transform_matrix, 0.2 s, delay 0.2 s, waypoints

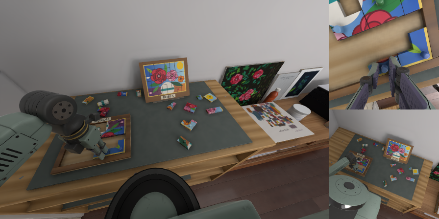R 451 195 44, 0 0 -100, -34 -94 0, 18. Base. Camera 234 -16 465, 67 -14 -73, -20 -98 0
matrix: 0.941 -0.340 -0.003 0.451 -0.340 -0.941 -0.001 0.195 -0.003 0.002 -1.000 0.044; gripper: 0.018
base: 0.000 0.000 0.000

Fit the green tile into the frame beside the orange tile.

matrix: 0.940 -0.340 -0.002 0.457 -0.340 -0.940 0.001 0.174 -0.002 0.000 -1.000 0.074; gripper: 0.028
